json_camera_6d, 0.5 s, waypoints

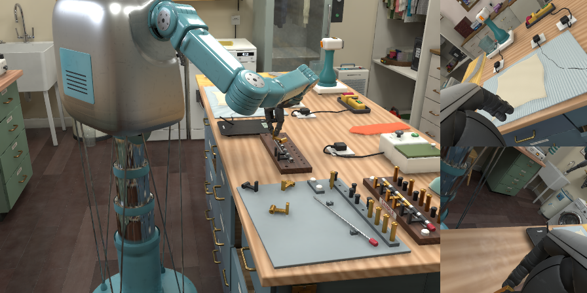R 181 -51 1501, 1 93 37, -63 -28 72, 0, tips 16 36 124, 16 54 126, 6 45 63. L -220 -371 2024, 0 93 38, -85 20 -48, 96, tips 15 12 123, 21 -106 124, 4 -106 125. Base. Camera 632, 0 -93 -37
{"right": {"position": [0.181, -0.051, 1.501], "rotation": [-0.775, 0.245, -0.582, -0.631, -0.284, 0.722], "gripper": 0.000, "thumb": [0.016, 0.036, 0.124], "index": [0.016, 0.054, 0.126], "middle": [0.006, 0.045, 0.063]}, "left": {"position": [-0.220, -0.371, 2.024], "rotation": [0.524, 0.320, -0.789, -0.852, 0.199, -0.485], "gripper": 0.096, "thumb": [0.015, 0.012, 0.123], "index": [0.021, -0.106, 0.124], "middle": [0.004, -0.106, 0.125]}, "base": [0.000, 0.000, 0.000]}

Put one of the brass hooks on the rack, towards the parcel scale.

{"right": {"position": [0.177, -0.076, 1.561], "rotation": [-0.496, 0.328, -0.804, -0.868, -0.179, 0.463], "gripper": 0.000, "thumb": [0.018, 0.050, 0.120], "index": [0.018, 0.040, 0.121], "middle": [0.006, 0.045, 0.063]}, "left": {"position": [-0.220, -0.371, 2.024], "rotation": [0.524, 0.319, -0.790, -0.852, 0.200, -0.484], "gripper": 0.096, "thumb": [0.015, 0.012, 0.123], "index": [0.021, -0.106, 0.124], "middle": [0.004, -0.106, 0.125]}, "base": [0.000, 0.000, 0.000]}
